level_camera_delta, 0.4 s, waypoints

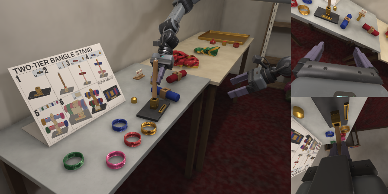R 49 387 876, -30 68 -67, 91 0 -41, 15. L 367 394 827, -72 58 39, 37 -15 92, 94. Base. Camera 532, 0 47 88, 100 -1 0

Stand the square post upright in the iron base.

R500509498500500500485 B500500500
